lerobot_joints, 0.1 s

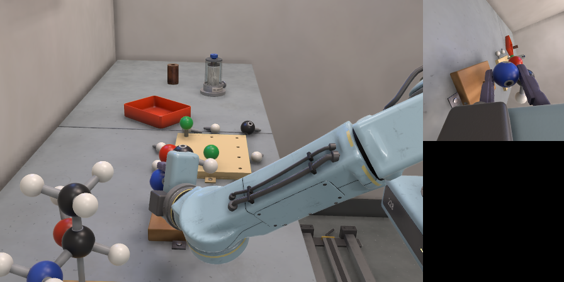R joints -60 71 -51 92 -57 53 38, 636 112 96, 47 -86 -22, -9 -30 95, 38. Torso joints 482. Base. Camera 554 819 475, 0 -93 -37, -100 -1 3
{"j1.pos": -60.1, "j2.pos": 71.1, "j3.pos": -51.2, "j4.pos": 92.2, "j5.pos": -56.6, "j6.pos": 53.4, "j7.pos": 38.5, "grip.pos": 52, "t1.pos": 481.9, "forward.pos": 0.0, "left.pos": 0.0, "turn_left.pos": 0.0}

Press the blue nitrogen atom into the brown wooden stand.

{"j1.pos": -60.4, "j2.pos": 70.7, "j3.pos": -51.7, "j4.pos": 93.7, "j5.pos": -57.0, "j6.pos": 52.3, "j7.pos": 39.4, "grip.pos": 1, "t1.pos": 482.0, "forward.pos": 0.0, "left.pos": 0.0, "turn_left.pos": 0.0}
